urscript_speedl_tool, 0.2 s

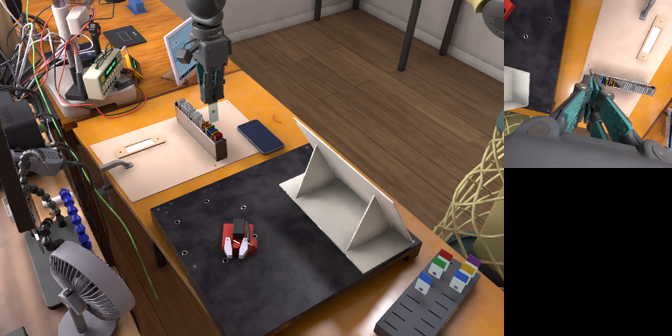R -97 600 930, 0 100 -1, -52 1 85, 0. Base. Camera 824, 0 67 74, 100 1 0

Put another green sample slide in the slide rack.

speedl(in_tool([-0.032, 0.212, 0.026, 0.02, -0.02, -0.24]), a=5)
rq_move(255)
set_base([0.000, 0.000, 0.00])
